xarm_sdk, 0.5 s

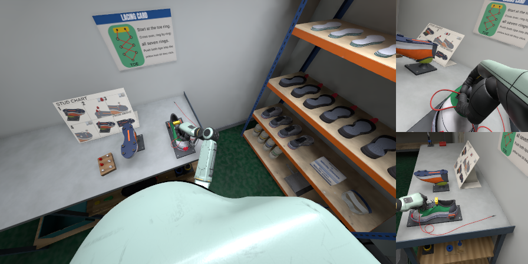R 579 -165 96, 28 38 -88, 92 15 35, 0, tips 22 48 128, 25 66 131, 8 54 76, -13 51 68. Base. Camera 94 -35 822, 51 -28 -81, -48 -88 0
arm.set_servo_cartesian([579.4, -164.6, 95.8, 158.2, -17.9, 106.1])
arm.set_gripper_position(0)
arm.move_thumb(21.9, 47.9, 128.5)
arm.move_index(24.7, 65.7, 130.9)
arm.move_middle(8.3, 54.0, 76.5)
arm.move_ring(-13.5, 51.3, 68.1)
base.move(0.0, 0.0, 0.0)

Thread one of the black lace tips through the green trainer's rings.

arm.set_servo_cartesian([581.5, -174.3, 93.6, 157.5, -18.5, 108.1])
arm.move_thumb(26.2, 68.0, 115.5)
arm.move_index(29.6, 45.7, 117.0)
arm.move_middle(8.3, 54.0, 77.3)
arm.move_ring(-13.5, 51.2, 68.1)
base.move(0.1, 0.0, 0.0)
